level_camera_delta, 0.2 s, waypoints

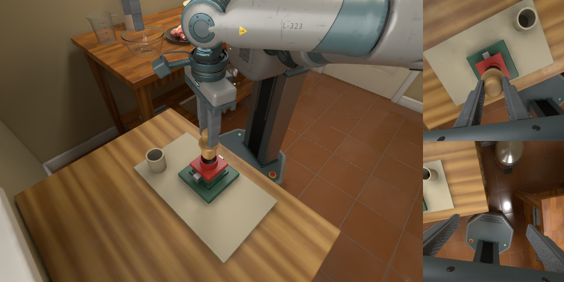R -224 228 693, 0 100 0, -45 0 90, 128. L -4 382 372, 0 100 1, -47 -1 88, 32. Camera 1447, 0 73 68, 100 -1 0

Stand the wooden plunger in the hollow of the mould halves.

R500500500500500500500 L500513500500500500490
